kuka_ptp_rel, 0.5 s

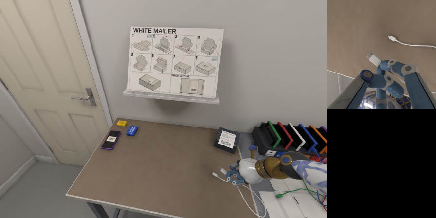R joints 105 41 91 134 -17 36 121, 402 -50 136, 31 44 -84, -49 -68 -54, 12, tips 0 28 101, 4 4 143, -8 4 144. Torso joints 531. Base. Camera 26 165 720, 79 13 -60, 17 -99 0

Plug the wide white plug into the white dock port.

PTP_REL {A1 10.01, A2 -3.41, A3 3.40, A4 -7.02, A5 3.01, A6 6.49, A7 3.58}
GRIP(12.1)
